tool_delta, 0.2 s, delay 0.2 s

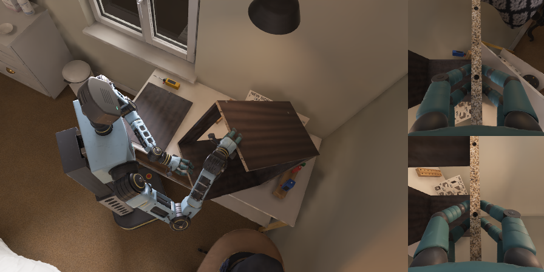R 226 1072 485, 49 39 78, 45 -88 16, 7, tips 19 -13 130, 19 11 130, -19 11 131, -19 -12 131. L 41 1443 421, 87 39 -28, -45 88 -16, 7, tips 18 12 130, 19 -11 131, -19 -11 130, -19 12 131. Base. Camera 2448, 7 91 40, 100 -8 0

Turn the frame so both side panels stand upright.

R495516500502496504493t500537473i500454453m500451450r500548451 L500485488495504500493t501465474i500548449m500547454r500451449 B500500500
